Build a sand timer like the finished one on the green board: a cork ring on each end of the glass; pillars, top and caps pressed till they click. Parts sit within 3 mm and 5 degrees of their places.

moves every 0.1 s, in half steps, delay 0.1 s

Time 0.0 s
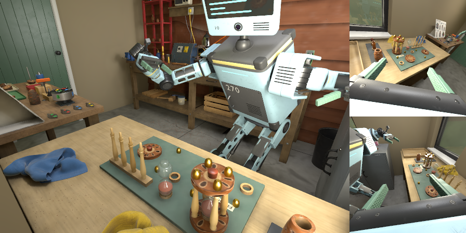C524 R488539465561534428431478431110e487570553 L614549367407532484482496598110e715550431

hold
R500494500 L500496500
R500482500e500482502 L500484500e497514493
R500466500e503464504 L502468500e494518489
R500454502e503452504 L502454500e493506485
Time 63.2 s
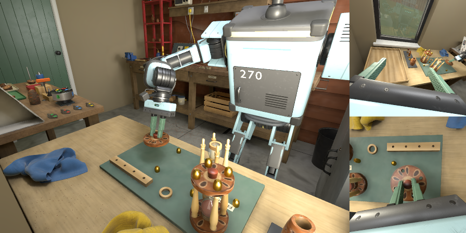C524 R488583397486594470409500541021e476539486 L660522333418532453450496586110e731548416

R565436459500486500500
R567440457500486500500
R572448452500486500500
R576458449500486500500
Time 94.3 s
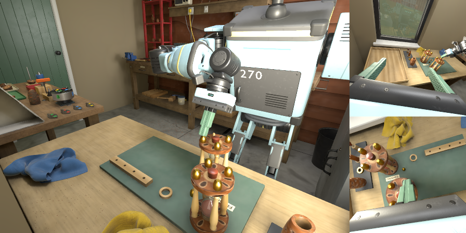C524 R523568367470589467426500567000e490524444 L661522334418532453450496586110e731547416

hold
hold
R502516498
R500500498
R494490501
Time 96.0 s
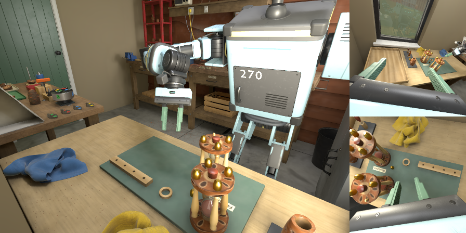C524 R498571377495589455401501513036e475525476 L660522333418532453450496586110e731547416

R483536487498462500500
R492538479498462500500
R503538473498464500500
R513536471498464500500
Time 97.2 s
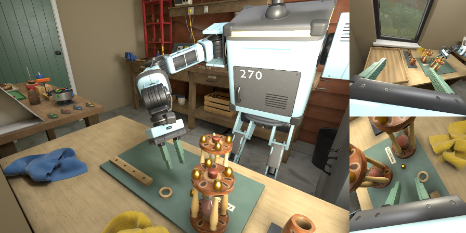C524 R507593359532587463424501435036e486537455 L660522333418532453450496586110e731547416

R542530462498468500500
R535528469498478500500
R522522477500490500500
R510512488500496500500
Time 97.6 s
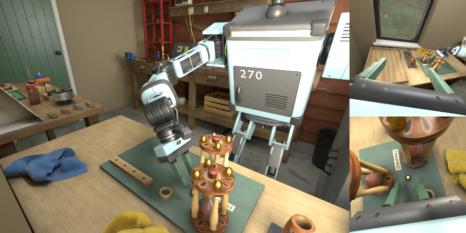C524 R515599352539587470439500421036e494540444 L661522333418532453450496586110e731547416

hold
R500500500
hold
R500502500
R504516497
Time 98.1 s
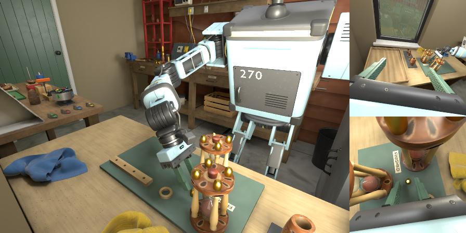C524 R515600351539587470440500420036e495540444 L661522333418532453450496586110e731547416

R507530495
R506534497
R502528498
R502516500
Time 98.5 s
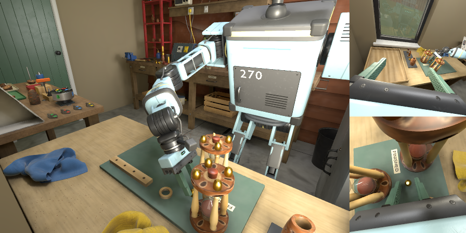C524 R516606350539587470440500420036e498543442 L661522333418532453450496586110e731547416

hold
hold
R498500500500500500464
hold
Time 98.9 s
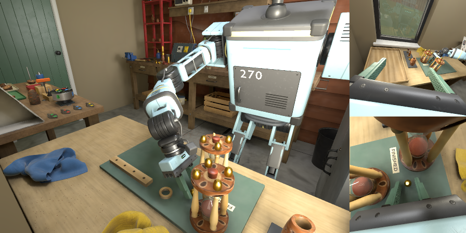C524 R517607350539587470440500420036e498544442 L661522333418532453450496586110e731547416

R500500500
hold
hold
hold
R498490502
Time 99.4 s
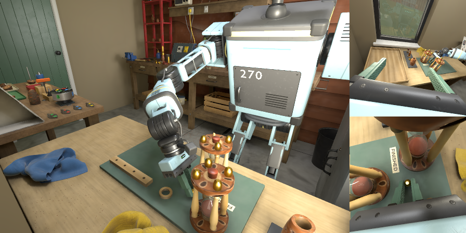C524 R516607350539587470440500420018e498544442 L661522333418532453450496586110e731547416

R495476507500502500500
R484464521500506500500
R475456537500512500500
R469448551500520500500e439470567
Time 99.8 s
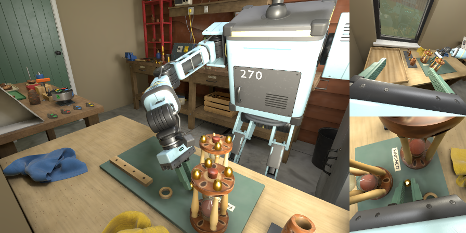C524 R513600354538587468436500423018e491541449 L661522333418532453450496586110e731547416

R469440561500526500500
R476436564500530498500
R483434562500532498500
R497434558502532500500
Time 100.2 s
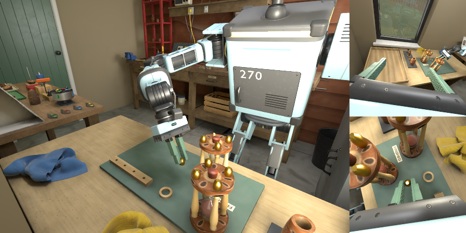C524 R508586368530587460420499440018e479533466 L660522333418532453450496586110e731548416

R510434553502532500500
R527438544500534500500
R543442535500534500500
R563450523502532498500
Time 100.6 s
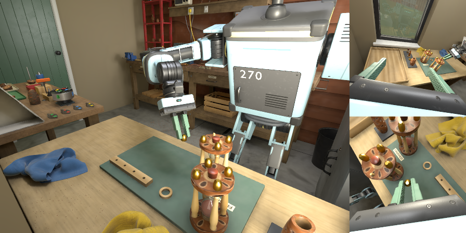C524 R513573378518587454408499462018e475526475 L660522333418532453450496586110e731548416

R577458508502530498500
R580472495500526500500
R575486490500522500500
R555500489500514500500e518496454
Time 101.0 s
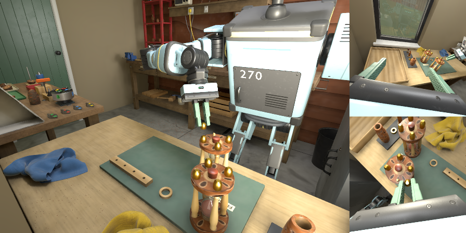C524 R530566378509587451402499481018e477524466 L661522333418532453450496586110e731548416

R535506491
R517506495
hold
hold
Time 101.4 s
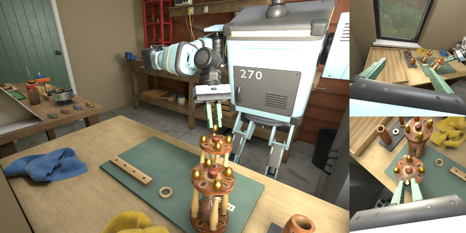C524 R534567377508587451401499483018e479524462 L660522333418532453450496586110e731547416

hold
R500510500
R500520500
R500524500
R498520500
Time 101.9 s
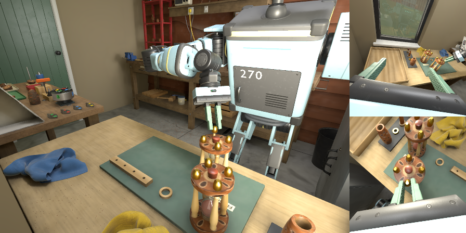C524 R534570377508587451401499483018e479526462 L661522333418532453450496586110e731547416

R498512500
R500504500502502500500
hold
R500502500500500500500
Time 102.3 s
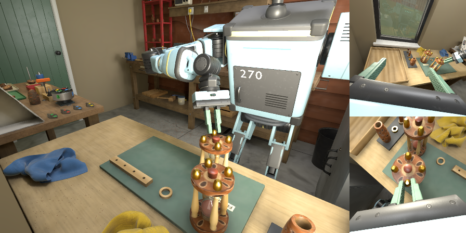C524 R534572377508587452401500484018e480527462 L661522333418532453450496586110e731547416

hold
R500502500500500500510
R500502500500500500508
hold
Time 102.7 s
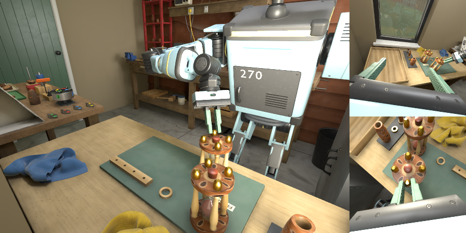C524 R534572377508587451401500483027e480527462 L661522333418532453450496586110e731547416

hold
R500496500
R500488498
R501478494
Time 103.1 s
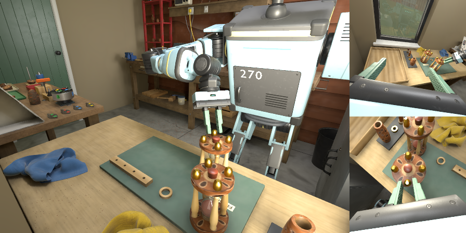C524 R534572377508587451401500483026e479527462 L661522333418532453450496586110e731547416

R502476491
R501478494
R500488498
R500496500
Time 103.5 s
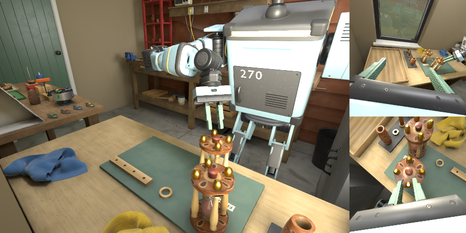C524 R534567376508587451401499483026e480524461 L661522333418532453450496586110e731547416

hold
R500500500500500500474
hold
R500500500
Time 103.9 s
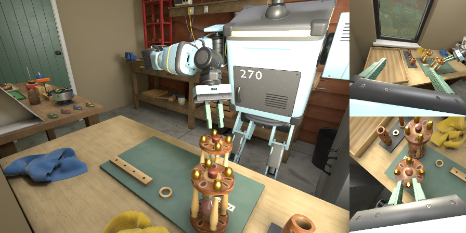C524 R534567376508587451401500483012e480524461 L661522333418532453450496586110e731547416

hold
hold
hold
R500504500
R500512500
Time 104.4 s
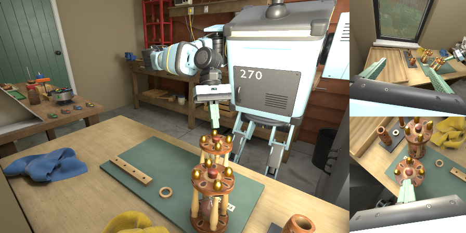C524 R534567376508587451401500483000e480525461 L661522333418532453450496586110e731547416

R500516498
R500520498
R500526498
R500534500
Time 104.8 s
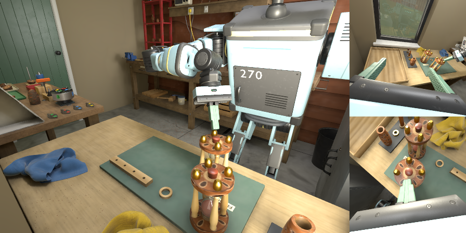C524 R535568375508586450401499483000e480525461 L661522334418532453450496586110e731547417

R500536498
hold
hold
R500518498
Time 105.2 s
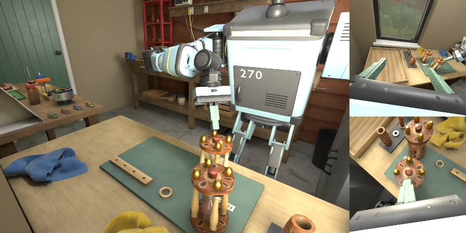C524 R534568376508586449401499483000e480526461 L661522334418532453450496586110e731547417

R500498498506500499540e500488492
R502472498504500499540e498474492
R502444500500500500540
R502432508500500500540
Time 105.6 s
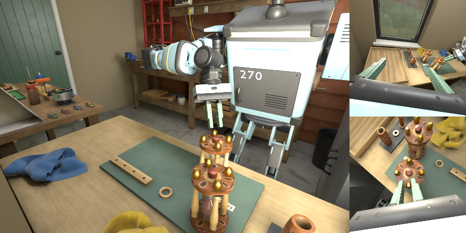C524 R535562375508587451401500483033e479521460 L660522333418532453450496586110e731548416

R503442516500500500526
R506458531
R509472549
R512478565
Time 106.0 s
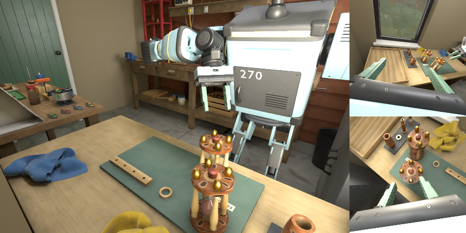C524 R536552382508587451401500484059e478516463 L660522333418532453450496586110e731548416

R513480569
R511486555
R507492537
R503498518
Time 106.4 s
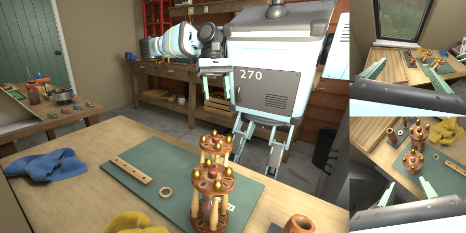C524 R538549394508587451401500484059e475515470 L661522333418532453450496586110e731548416

Re500492502
hold
hold
hold
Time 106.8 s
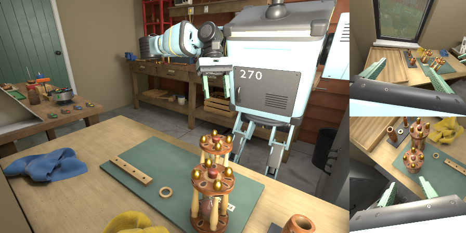C524 R538549395508587451401500484059e475514470 L661522333418532453450496586110e731547416

R500500500
hold
hold
hold
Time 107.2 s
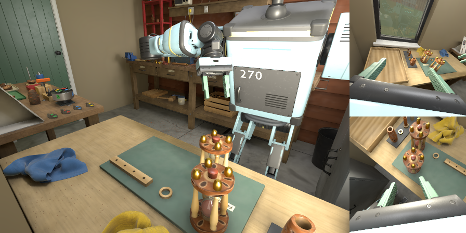C524 R538549395508587451401500484059e475514470 L661522333418532453450496586110e731547416

hold
hold
hold
hold
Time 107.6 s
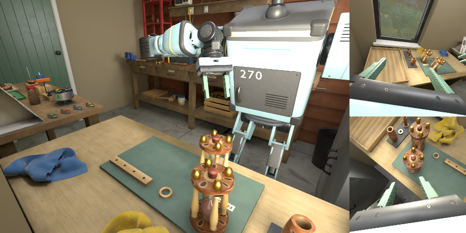C524 R538549395508587451401500484059e475514470 L661522333418532453450496586110e731547416

done
